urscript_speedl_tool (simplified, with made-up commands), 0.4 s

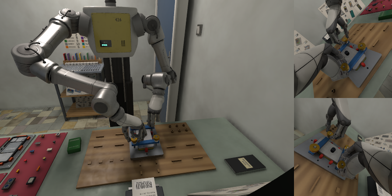R -57 462 509, -1 100 -1, 99 1 15, 25, tips 15 29 134, 26 70 136, 6 71 135, -11 43 70. L 31 461 634, -1 100 1, 22 0 98, 25, tips 15 -28 134, 26 -70 135, 7 -70 135, -11 -43 69. Base. Camera 544, 0 45 89, 100 -1 0

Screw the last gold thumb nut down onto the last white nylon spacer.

right: speedl(in_tool([0.000, 0.001, 0.000, 0.00, 0.01, 0.43]), a=5)
right: rq_move(240)
right: set_thumb([0.005, 0.053, -0.016])
right: set_index([-0.005, -0.021, -0.008])
right: set_middle([0.000, -0.022, -0.010])
right: set_ring([0.000, 0.000, -0.006])
left: speedl(in_tool([0.001, 0.001, 0.001, 0.01, -0.01, 0.44]), a=5)
left: rq_move(236)
left: set_thumb([0.001, -0.024, -0.004])
left: set_index([-0.001, 0.014, -0.004])
left: set_middle([0.000, 0.008, -0.003])
left: set_ring([0.000, 0.000, -0.004])
set_base([0.000, 0.000, 0.000])
